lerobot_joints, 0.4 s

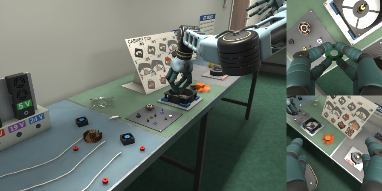R joints 49 75 -24 135 97 -62 89, 432 -145 387, 50 63 -60, 82 -56 9, 112, tips 19 -66 131, 19 66 131, -19 66 131, -19 -66 131. L joints -2 74 -5 118 -112 81 -82, 422 377 121, 20 -2 -98, -34 -94 -5, 5, tips 20 10 131, 19 -12 131, -19 -13 132, -19 12 132. Torso joints 780. Base. Camera -218 1015 462, 74 -54 -39, -59 -81 0
{"right_j1.pos": 49.5, "right_j2.pos": 74.8, "right_j3.pos": -24.1, "right_j4.pos": 135.0, "right_j5.pos": 97.2, "right_j6.pos": -62.4, "right_j7.pos": 89.2, "right_grip.pos": 100, "right_thumb_x.pos": 18.6, "right_thumb_y.pos": -65.8, "right_thumb_z.pos": 131.2, "right_index_x.pos": 18.6, "right_index_y.pos": 65.7, "right_index_z.pos": 131.2, "right_middle_x.pos": -18.6, "right_middle_y.pos": 65.7, "right_middle_z.pos": 131.2, "right_ring_x.pos": -18.6, "right_ring_y.pos": -65.7, "right_ring_z.pos": 131.2, "left_j1.pos": -2.4, "left_j2.pos": 73.8, "left_j3.pos": -4.6, "left_j4.pos": 118.0, "left_j5.pos": -112.3, "left_j6.pos": 80.7, "left_j7.pos": -81.5, "left_grip.pos": 5, "left_thumb_x.pos": 19.5, "left_thumb_y.pos": 9.7, "left_thumb_z.pos": 130.9, "left_index_x.pos": 18.6, "left_index_y.pos": -11.6, "left_index_z.pos": 130.9, "left_middle_x.pos": -18.6, "left_middle_y.pos": -12.7, "left_middle_z.pos": 131.6, "left_ring_x.pos": -18.6, "left_ring_y.pos": 12.1, "left_ring_z.pos": 131.8, "t1.pos": 779.6, "forward.pos": 0.0, "left.pos": 0.0, "turn_left.pos": 0.0}

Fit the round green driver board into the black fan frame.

{"right_j1.pos": 49.2, "right_j2.pos": 75.0, "right_j3.pos": -24.1, "right_j4.pos": 135.2, "right_j5.pos": 97.2, "right_j6.pos": -62.2, "right_j7.pos": 89.2, "right_grip.pos": 100, "right_thumb_x.pos": 18.6, "right_thumb_y.pos": -65.8, "right_thumb_z.pos": 131.2, "right_index_x.pos": 18.6, "right_index_y.pos": 65.7, "right_index_z.pos": 131.2, "right_middle_x.pos": -18.6, "right_middle_y.pos": 65.7, "right_middle_z.pos": 131.2, "right_ring_x.pos": -18.6, "right_ring_y.pos": -65.7, "right_ring_z.pos": 131.2, "left_j1.pos": 5.3, "left_j2.pos": 62.6, "left_j3.pos": -6.5, "left_j4.pos": 117.8, "left_j5.pos": -120.7, "left_j6.pos": 89.6, "left_j7.pos": -81.0, "left_grip.pos": 0, "left_thumb_x.pos": 18.9, "left_thumb_y.pos": 1.9, "left_thumb_z.pos": 127.6, "left_index_x.pos": 18.6, "left_index_y.pos": -0.4, "left_index_z.pos": 125.9, "left_middle_x.pos": -18.6, "left_middle_y.pos": 0.1, "left_middle_z.pos": 125.9, "left_ring_x.pos": -18.6, "left_ring_y.pos": -0.7, "left_ring_z.pos": 126.2, "t1.pos": 780.5, "forward.pos": 0.1, "left.pos": -0.1, "turn_left.pos": 0.0}
